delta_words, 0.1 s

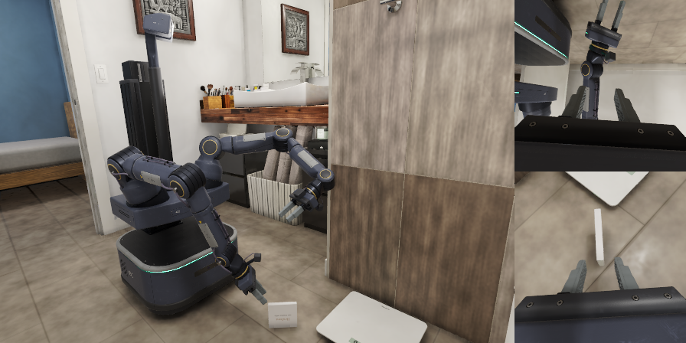R -12 710 935, 57 82 2, 3 0 -100, 44. L 88 427 1015, -77 50 -39, 46 0 -89, 45. Camera 853, -1 24 97, 100 5 0

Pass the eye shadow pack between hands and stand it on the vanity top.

R right 7 down 12 away 1 tipaway 0 close 7 L right 0
